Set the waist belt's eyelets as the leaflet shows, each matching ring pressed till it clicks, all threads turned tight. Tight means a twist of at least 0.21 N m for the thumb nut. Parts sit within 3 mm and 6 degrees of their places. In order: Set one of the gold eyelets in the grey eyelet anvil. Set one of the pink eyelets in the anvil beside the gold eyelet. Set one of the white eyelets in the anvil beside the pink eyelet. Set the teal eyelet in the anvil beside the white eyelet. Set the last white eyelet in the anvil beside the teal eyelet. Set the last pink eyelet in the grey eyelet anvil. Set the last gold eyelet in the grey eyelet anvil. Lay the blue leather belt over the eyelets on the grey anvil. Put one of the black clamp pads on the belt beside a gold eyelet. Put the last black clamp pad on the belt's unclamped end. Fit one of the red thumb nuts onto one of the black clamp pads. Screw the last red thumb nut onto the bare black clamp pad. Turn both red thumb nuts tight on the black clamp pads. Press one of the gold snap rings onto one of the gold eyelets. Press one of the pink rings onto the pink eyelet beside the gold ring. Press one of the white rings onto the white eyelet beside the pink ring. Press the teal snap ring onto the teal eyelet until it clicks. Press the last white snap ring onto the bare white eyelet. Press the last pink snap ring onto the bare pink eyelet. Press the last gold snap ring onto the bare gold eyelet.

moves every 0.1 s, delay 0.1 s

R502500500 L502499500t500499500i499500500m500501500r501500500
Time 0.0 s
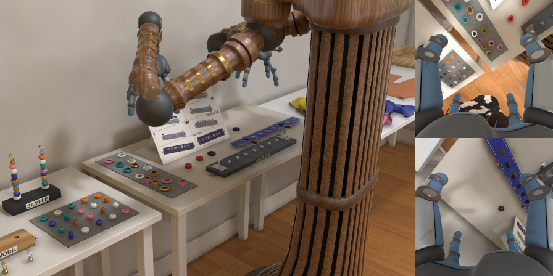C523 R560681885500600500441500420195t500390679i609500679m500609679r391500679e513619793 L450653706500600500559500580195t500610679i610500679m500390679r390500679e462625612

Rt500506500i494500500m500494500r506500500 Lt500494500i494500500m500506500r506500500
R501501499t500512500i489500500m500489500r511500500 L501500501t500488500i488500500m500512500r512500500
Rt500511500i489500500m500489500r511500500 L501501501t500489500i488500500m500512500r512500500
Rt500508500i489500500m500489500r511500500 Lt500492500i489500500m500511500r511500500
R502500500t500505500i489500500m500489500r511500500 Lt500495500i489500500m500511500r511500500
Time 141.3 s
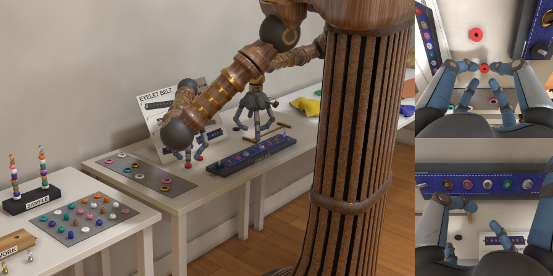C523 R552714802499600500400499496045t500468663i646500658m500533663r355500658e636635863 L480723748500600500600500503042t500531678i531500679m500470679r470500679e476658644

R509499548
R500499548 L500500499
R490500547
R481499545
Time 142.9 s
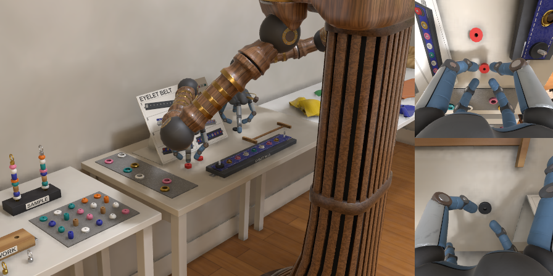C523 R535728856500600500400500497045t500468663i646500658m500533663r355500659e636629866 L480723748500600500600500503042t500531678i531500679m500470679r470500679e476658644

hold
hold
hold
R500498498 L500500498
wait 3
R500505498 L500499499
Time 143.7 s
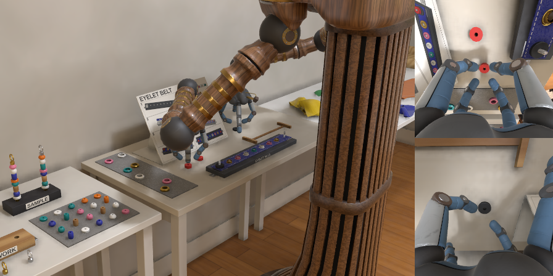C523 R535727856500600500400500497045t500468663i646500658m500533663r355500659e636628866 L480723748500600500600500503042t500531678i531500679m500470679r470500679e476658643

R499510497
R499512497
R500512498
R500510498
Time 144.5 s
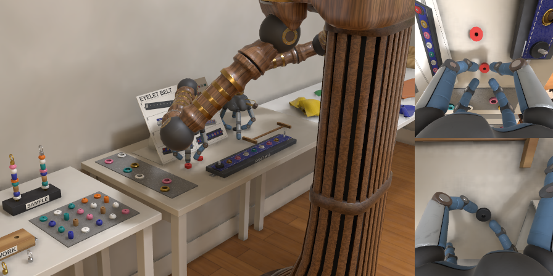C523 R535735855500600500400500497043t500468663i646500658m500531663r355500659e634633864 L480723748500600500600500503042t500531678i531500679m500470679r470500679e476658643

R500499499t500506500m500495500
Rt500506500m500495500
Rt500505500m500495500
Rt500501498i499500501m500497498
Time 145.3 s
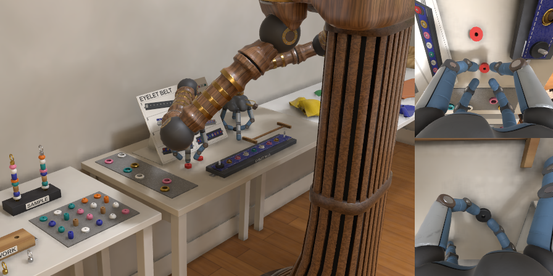C523 R535736855500600500400500497029t500475663i641500662m500524663r361500663e634633864 L480723748500600500600500503042t500531678i531500679m500470679r470500679e476658643

R503476497t500505498i492500505m500495497r503500502
R508471494500501500500i492500505m500494496r504500503
R520474486500503500500i492500505r506500504
R532481478500504500500i492500504r506500504
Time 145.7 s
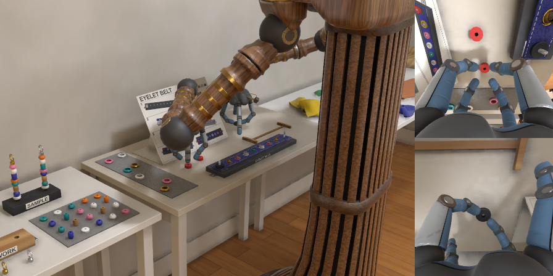C523 R536726854500600500400500498028t500476663i631500668m500524663r366500667e637628866 L480723748500600500600500503042t500531678i531500679m500470679r470500679e476658643

R540489472499504500500i492500504r504500502e533498496
R543496470499505499500i493500504r504500502e534500494 Le496497502
R544500469500505499500r505500503e535503490
R543501470500504499500i496500503r506500503e535503488
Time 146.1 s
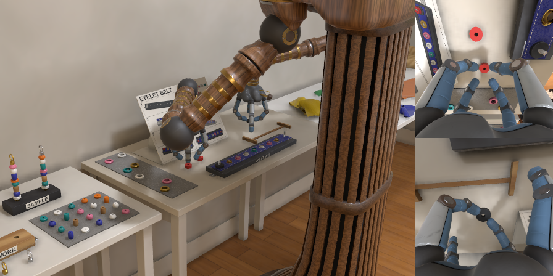C523 R550720844499600500400499504028t500476663i622500673m500524663r372500671e653627864 L480723748500600500600500503042t500531678i531500679m500470679r470500679e475657643

R543501470499504499500i495500502r506500503e535502487
R543500470499505499500e535500486
R540500472500505499500r504500502
R535500476500504499500
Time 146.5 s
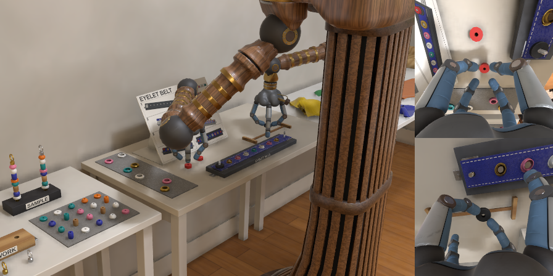C523 R572721829499600500401499512028t500476663i616500677m500524663r379500675e670627857 L480723748500600500600500503042t500531678i531500679m500470679r470500679e475657643

R528500480
R522500484499502500500r502500501
R516500488
R511500492500501499500
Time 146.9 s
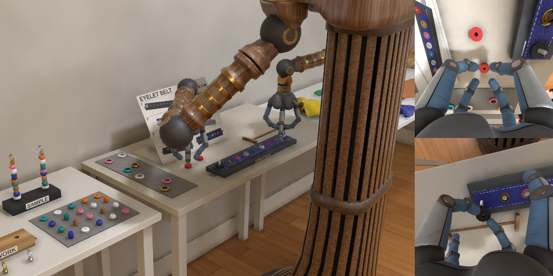C523 R585721821499600500401499517028t500476663i615500677m500524663r382500676e682627851 L480723748500600500600500503042t500531678i531500679m500470679r470500679e475657644

R505499495
R501499498
hold
hold
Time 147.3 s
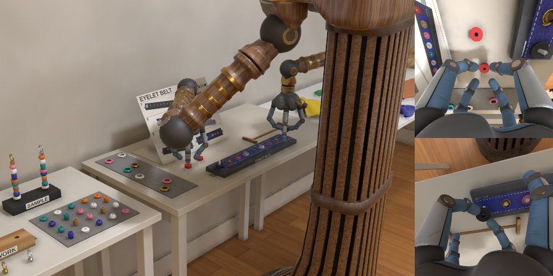C523 R588721819500600500402500517028t500476663i615500677m500524663r383500677e684626850 L480723748500600500600500503042t500531678i531500679m500470679r470500679e475657644

hold
R500500498
R500503497
R500504497
R499504498
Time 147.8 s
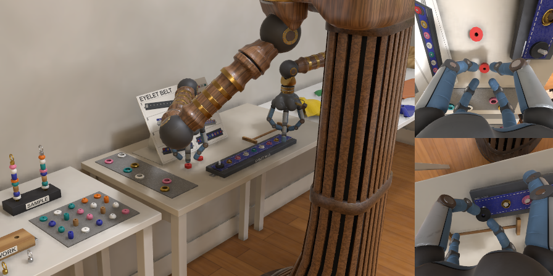C523 R588722818500600500402500517028t500476663i615500677m500524663r383500677e683627850 L480723748500600500600500503042t500531678i531500679m500470679r470500679e475657644

R500504499
R501505499
R501505499
R500504499
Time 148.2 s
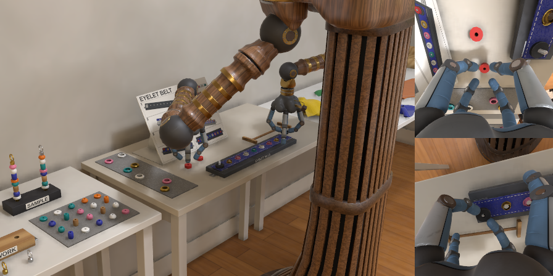C523 R587724818500600500402500517028t500476663i615500677m500524663r383500677e683628850 L480723748500600500600500503042t500531678i531500679m500470679r470500679e475657644

R500504499
R500504499
R500504499
R501504499
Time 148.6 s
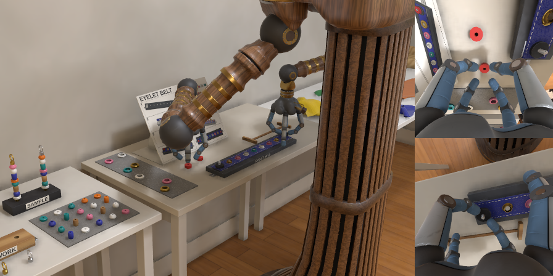C523 R587726818500600500402500517028t500476663i615500677m500524663r383500677e683629849 L480723748500600500600500503042t500531678i531500679m500470679r470500679e475657644

R501505499
R500505499
R500503499
hold
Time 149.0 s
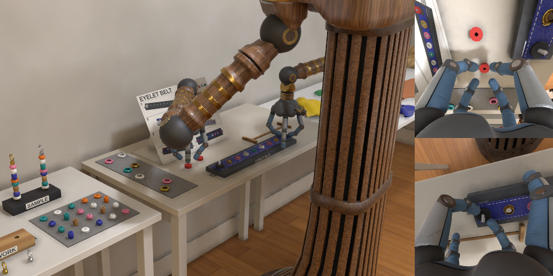C523 R587729818500600500402500517028t500476663i615500677m500524663r383500677e682630849 L480723748500600500600500503042t500531678i531500679m500470679r470500679e475657644

hold
Rt500502498m501496498 L501505498500501500500
Rt500501500m500499500 L501511497
Rt500499500m500501500 L501514498
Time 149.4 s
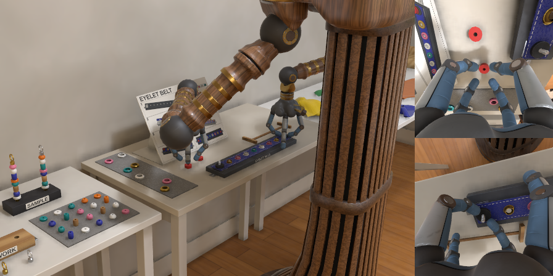C523 R587729818500600500402500517029t500475663i615500677m500524662r383500677e682630849 L480725747500600500600500502042t500531678i531500679m500470679r470500679e475657643

R500498498t500498500m500502500 L501514499
R500489498t500497500m500503500 L500511499
R501479499t500495500i507500497m500505500r493500497 L500509499t500498500i498500500m500503500r502500500
R501474499t500495500i515500492m500506500r483500490 L501506499t500496500i496500500m500505500r504500500
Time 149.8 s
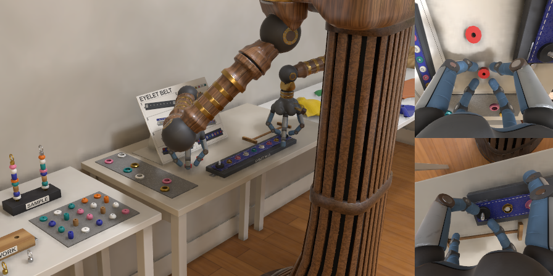C523 R587726818500600500402500517033t500473663i615500677m500526662r383500677e682629849 L480731747500600500600500502042t500531678i531500679m500470679r470500679e477659643

R501474499t500496500i522500488r479500487 L501503499t500496500i496500500m500505500r504500500
R500480499i517500489r482500487 L500501499t500496500i495500500m500505500r505500500
R500487499i513500491r488500491 Lt500496500i495500500m500505500r505500500
R500493499i509500493 Lt500496500i495500500m500505500r505500500
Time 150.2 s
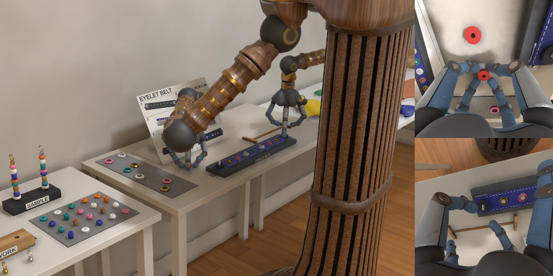C523 R587716818500600500402500517043t500468663i637500665m500531662r360500663e684625851 L480732747500600500600500502031t500526678i526500679m500475679r474500679e478659643

Ri507500494r495500496 Lt500496500i495500500m500505500r505500500
Rr495500496 Lt500501500i499500500m500501500r501500500
Lt500496497i494500496m500507496r507500496
Lt500492496i488500493m500513493r513500493
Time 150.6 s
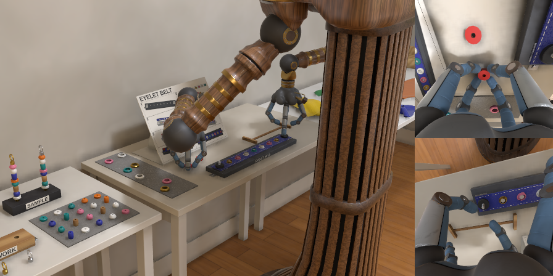C523 R587715818500600500402500517043t500468663i645500658m500531662r355500659e683624851 L480732747500600500600500502028t500525679i524500679m500477680r477500680e477659643

Rr498500498 Lt500489494i484500491m500516491r516500491
Rm500501501 Lt500490495
Rt500491507i496500504m500510507r503500502
Rt500470516i484500512m500534518r514500510
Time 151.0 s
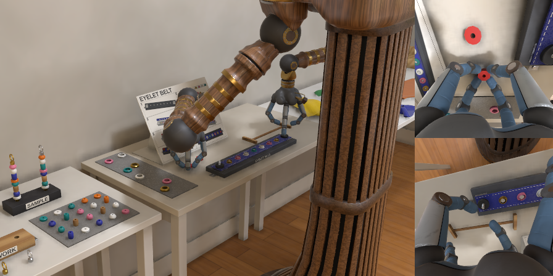C523 R587715818500600500402500517044t500468663i645500658m500532663r356500660e683624851 L480732747500600500600500502024t500523678i522500678m500479678r478500678e478659643

Rt500447517i472500517m500560517r525500515 Lm499515492
Rt500438508i470500516m500560508r524500512
Rt500458501i479500510m500545499r519500508
Rt500475497m500523496r509500503
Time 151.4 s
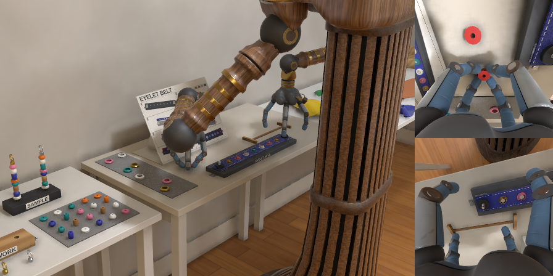C523 R587715818500600500402500517169t500406682i616500676m500594682r385500677e683624851 L480732747500600500600500502024t500523678i522500678m500479678r478500678e478659643

hold
hold
R492498497500487500500t500506500i496500500m500498500r503500500 L500493498
R483497496500473500500t500513500i491500500m500492500r509500500 L501485498
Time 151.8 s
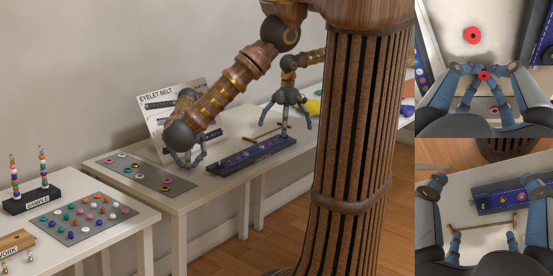C523 R587715818500600500401500515195t500390679i610500679m500609679r390500679e683624851 L480732747500600500600500502024t500523678i522500678m500479678r478500678e478659643

R479497496500466500500i488500500m500488500r511500500 L501479499500498500500
R478497495500464500500t500508500i488500500m500489500r511500500 L505475498500496500500e496497501
R478496494500463501500t500505500i488500500m500489500r511500500 L517475494500492500500e501502498
R479496494500463501500t500504500i489500500m500489500r511500500 L529479489500488500500e508507496
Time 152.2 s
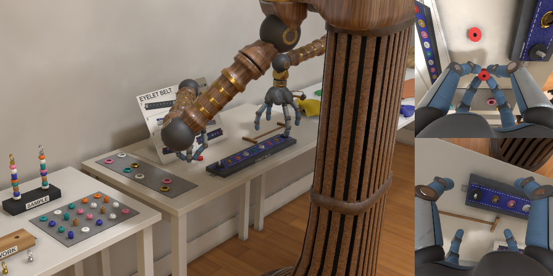C523 R577714816500600500407500462171t500405679i595500679m500596679r404500679e667616863 L482722747500600500600500507024t500523678i522500678m500479678r478500678e476658643

R480496494500463500500t500505500i488500500m500489500r511500500 L538487487500485500500i485499492r515502492e503501495
R479496494500463500500t500506500i488500500m500489500r511500500 L541494486500484500500e502500496
R478497495500463500500t500507500i488500500m500489500r511500500 L538498487500486499500e500499498
R479497496500463500500t500508500i488500500m500489500r511500500 L534500489500488499500e500500499
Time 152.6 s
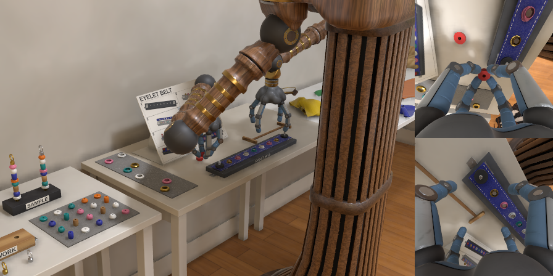C523 R568712814500600500444500417151t500412679i580500679m500582679r417500679e647606872 L499717741499600501596501529024t500523678i522500678m500479678r478500678e479659640

R479496495500463501500t500509500i488500500m500489500r511500500 L527500491499490499500e506505500
R479496494500463501500t500509500i488500500m500488500r511500500 L522500493499492499500e510509500
R479497495500463500500t500509500i488500500m500488500r512500500 L517500494500495500500
R479497495500463500500t500509500i488500500m500488500r512500500 L511500495500497500500
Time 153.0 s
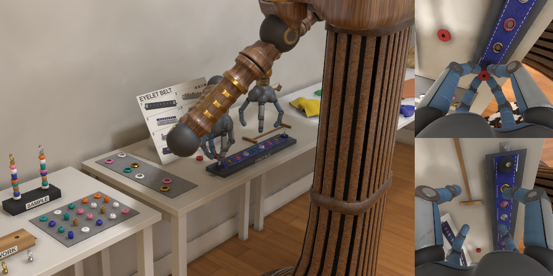C523 R558711813500600500499500400126t500423679i566500679m500568679r431500679e628595875 L510717738500600500590500543024t500523678i522500678m500479678r478501678e481661639

R478496495500463500500t500509500i488500500m500488500r512500500
R479496495500463500500t500511500i488500500m500488500r513500500 L501499499
R479497495500463500500t500512500i488500500m500487500r513500500
R479497495500463500500t500512500i488500500m500487500r513500500
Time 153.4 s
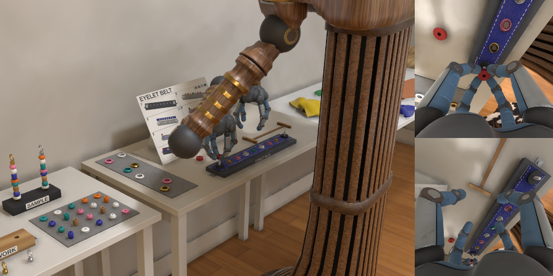C523 R548710811500600500554500416099t500435679i551500679m500554679r446500679e610585875 L511717737500600500590500544024t500523678i522500678m500479678r478501678e482662639

R479496495500463501500t500513500i487500500m500487500r513500500
R479496495500463501500t500513500i487500500m500487500r513500500
R479496495500463500500t500514499i488500499m500487499r514500499
R480497495500464500500t500514499i494500499m500494499r507500499
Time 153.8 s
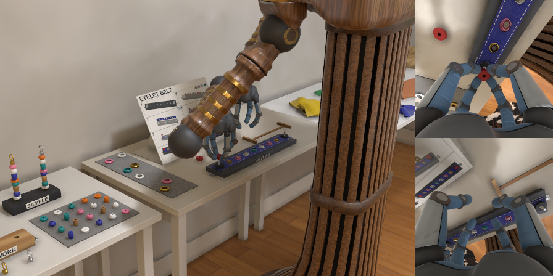C523 R538709809500600500592500460066t500452679i536500679m500538679r461500680e595576871 L511717737500600500590500544024t500523678i522500678m500479678r478501678e482662639

R482497495500468500500t500513500i496500500m500495500r506500500e474484489
R485497497500474500500t500502500i499500500m500498500r502500500e479488490
R492498498500485500500t500502499i493500498m500491498r508500498e489493495
Rt500503500i499500500m500498500r501500500
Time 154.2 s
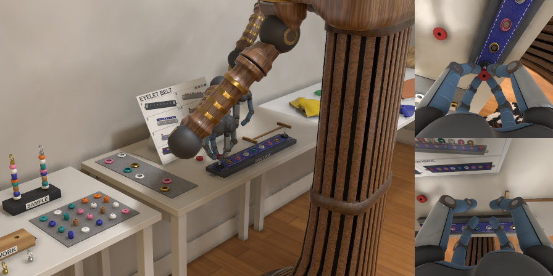C523 R530708807500600500600500504049t500464679i531500679m500532679r468500679e583569866 L511717737500600500590500544024t500523678i522500678m500479678r478501678e482663639

Rt500503499i498500499m500498499r503500499
Rt500506498i493500497m500493497r507500497
Rt500503501i502500501m500502501r498500501
Rt500502500i497500499m500497499r502500499
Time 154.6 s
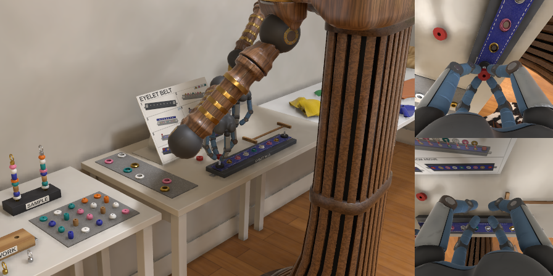C523 R530708807500600500600500505037t500469677i526500677m500526677r475500677e582569866 L512717737500600500590500544024t500523678i522500678m500479678r478501678e482662639

R500499499t500499501i505500502m500505502r495500502
Rt500500501
hold
hold
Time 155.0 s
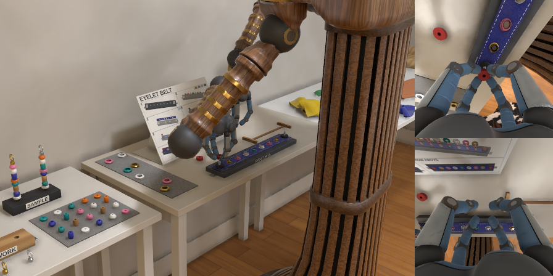C523 R530708807500600500600500505040t500469679i529500678m500529678r471500678e582569866 L511717737500600500590500544024t500523678i522500678m500479678r478501678e482662639

Rt500500499r499500500
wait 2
L501501500
L502503500500499500500t500490495i486500493r515500492
L502504499
L501504499
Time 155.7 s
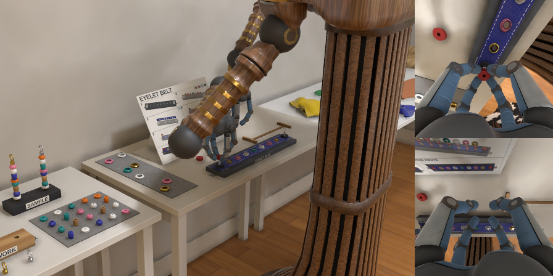C523 R530708807500600500600500505041t500469678i530500679m500530679r469500679e582569866 L512718737500600500589500545024t500523678i522500678m500479678r478500678e483663639

L501503500
L501503500
L501504499
L501504499
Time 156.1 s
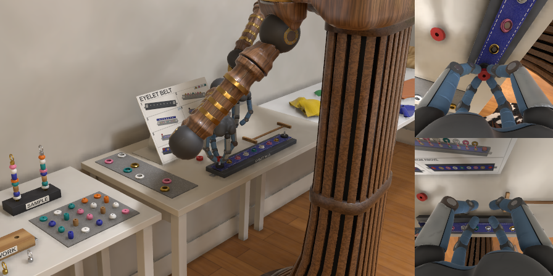C523 R530708807500600500600500505041t500469678i530500679m500530679r469500679e582569866 L512720737500600500589500545024t500523678i522500678m500479678r478500678e483663638

L501504499
L501504499
L501503500
L501503500
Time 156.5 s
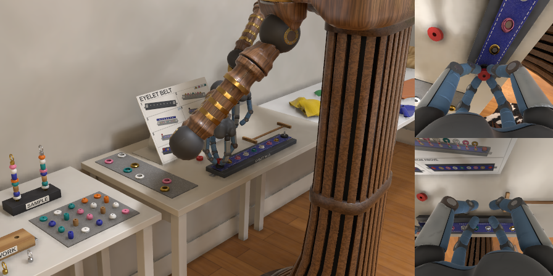C523 R530708807500600500600500505041t500469678i530500679m500530679r469500679e582569866 L512722737500600500589500545024t500523678i522500678m500479678r478500678e484663638

L501502499
L501499499
hold
L501500500
hold
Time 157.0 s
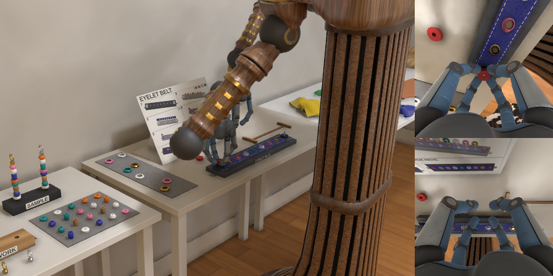C523 R530708807500600500600500505041t500469678i530500679m500530679r469500679e582569866 L512722737500600500589500545024t500523678i522500678m500479678r478500678e484663638

Lr515502492
hold
Lt500492496i488499494m499512494r512501494
Lt500497499i495500498m500505498r505500498
R500500498 L501499499t500501500i501500500m500499500r499500500
R492501490 Lt500501500i501500500m500499500r499500500
R483502480 L501498499t500502500i502500500m500499500r498500500
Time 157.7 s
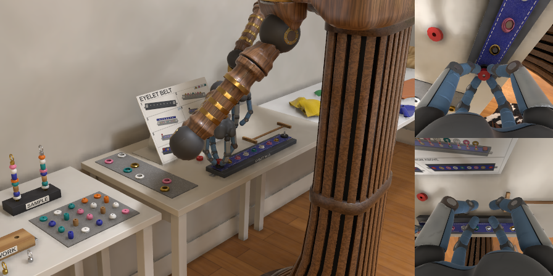C523 R530708807500600500600500505041t500469678i530500679m500530679r469500679e582569866 L512722737500600500589500545027t500524678i524500679m501477679r477500679e484663638

R475503472 L498489496t500502499i502500499m500498499r498500499
R470504467e463516480 L495479490501499500500t500505500i505500500m500494500r494500500
R469505464e461514477 L487479479501496500500t500505500i505500500m500493500
R468504463e463514476 L479485468500494500500t500503501r495500501
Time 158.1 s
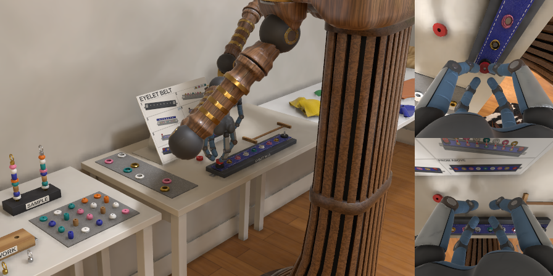C523 R518710794500600500600500505041t500469678i530500679m500530679r469500679e569574860 L510716734500600501589500546035t500528678i527500678m501474678r473500678e483662636

R469504463e466517475 L476489462500493500500
R469505464e467517474 L475492462500493500500e507483457
R469506464e469517473 L474493462499493500500e510478458
R469508467e471516471 L475493463499493500500t500501500e513477460
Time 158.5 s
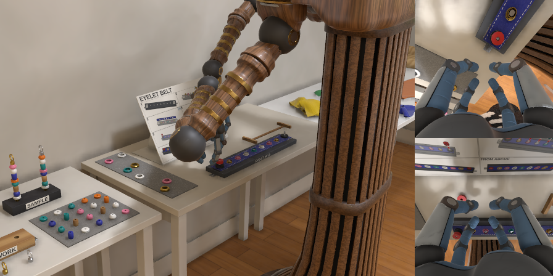C523 R503712778501600500600499505041t500469678i530500679m500530679r469500679e553581848 L498712718500600501583500556041t500530679i530500678m501470679r470500679e485655617

R476515471e476520474 L478494467499494500500e513483466
R482517479e483520479 L481494472500495500500e511485473
R490517490e490517487 L487496480500496500500e507488480
R498515497 L492497487500497500500e499485488
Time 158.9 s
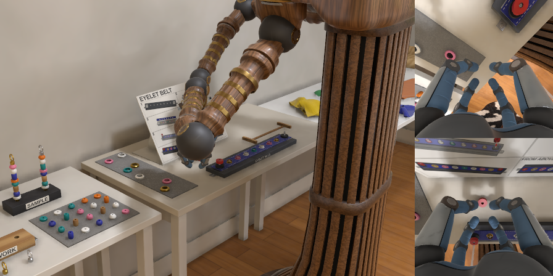C523 R492719766501600500600499505041t500469678i530500679m500530679r469500679e542589837 L488709704500600501578499563042t500531679i530500678m501470679r470500679e491646601

R502508501 L497498493e495487495
R502502501 L500499498e496494500
hold
hold
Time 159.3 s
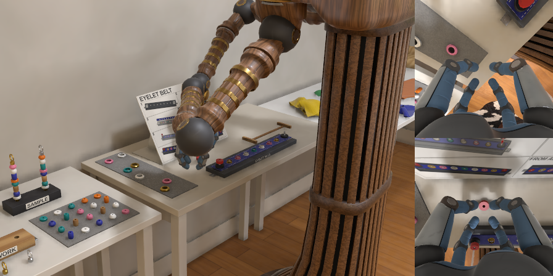C523 R492723766500600500600500505041t500469678i530500679m500530679r469500679e541592835 L487709701500600501577499564042t500531679i530500678m501470679r470500679e491641597

hold
R501505501
R501511501
R501513501
R501513501
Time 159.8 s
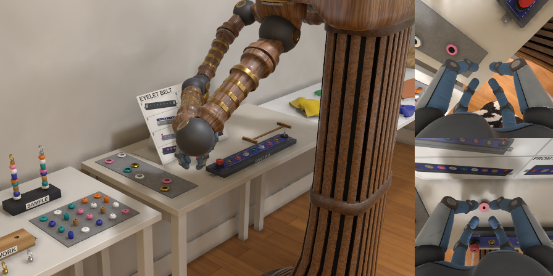C523 R492725766500600500600500505041t500469678i530500679m500530679r469500679e541594835 L487709701500600501577499564042t500531679i530500678m501470679r470500679e491641597

R502512501
R502509500t500502500i498500500m500498500r503500500
R501505500t500504500i496500500m500495500r505500500
R501503500i496500500
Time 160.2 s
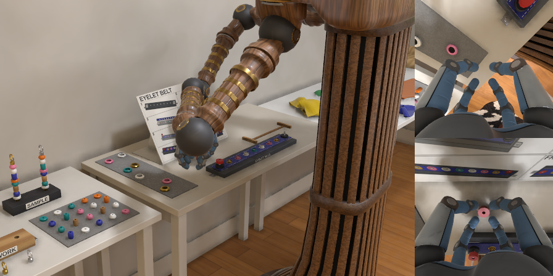C523 R492731767500600500600500505041t500470678i530500679m500530679r470500679e541598834 L487709701500600501577499564042t500531679i530500678m501470679r470500679e491641597

Rt500504500i495500500m500495500r505500500
Rt500504500i495500500m500495500r505500500
Rt500504500i495500500m500495500r505500500
Rt500504500i495500500m500495500r505500500
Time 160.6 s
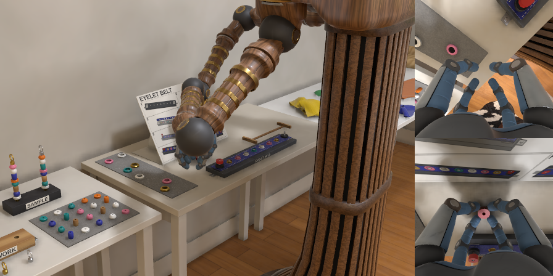C523 R492732766500600500600500505030t500475678i525500679m500524679r476500679e541599834 L487709701500600501577499564042t500531679i530500678m501470679r470500679e491641597

Rt500499500i499500499m500498499r502500499
Rt500504498i493500496m500492496r508500496
Rt500508495i487500492m500487492r514500492
Rt500511494i484500491m500484491r517501491
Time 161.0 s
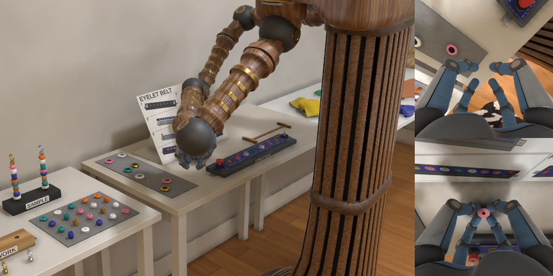C523 R492732767500600500600500505026t500476678i523500679m500522679r478500679e541599834 L487709701500600501577499564042t500531679i530500678m501470679r470500679e491641597

Rt500510495
hold
R502500501
hold
